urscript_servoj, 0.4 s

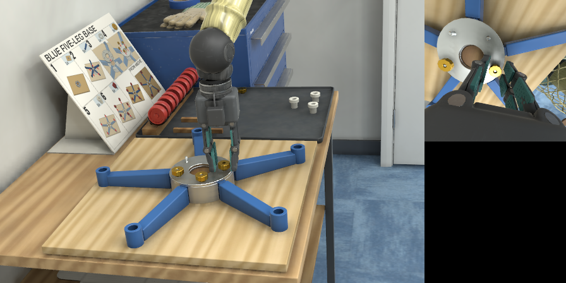R joints 123 20 39 109 -65 -48 -28, 690 -65 92, 0 0 -100, -100 -4 0, 31. Torso joints 621. Base. Camera 481 1058 657, 18 -89 -42, -98 -15 -10
servoj([2.1413, 0.3566, 0.6809, 1.8955, -1.1388, -0.8405, -0.4893])
rq_move(184)
set_torso([0.621])
set_base([0.000, 0.000, 0.0000])

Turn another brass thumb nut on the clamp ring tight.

servoj([2.0671, 0.4276, 0.7869, 1.8909, -1.2302, -0.9410, -1.3159])
set_base([0.000, 0.000, -0.0003])
